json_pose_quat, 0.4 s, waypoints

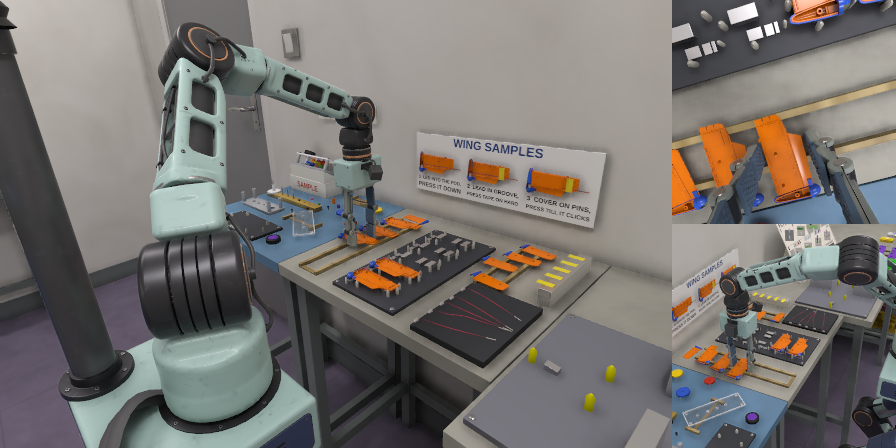R 515 241 19, 0 0 -100, -100 2 0, 49. Base. Camera -116 -423 423, 59 71 -38, 75 -66 -7
{"arm": {"position": [0.515, 0.241, 0.019], "rotation": [0.000, 0.699, -0.715, 0.002], "gripper": 0.049}, "base": [0.000, 0.000, 0.000]}

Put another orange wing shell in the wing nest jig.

{"arm": {"gripper": 0.040}}
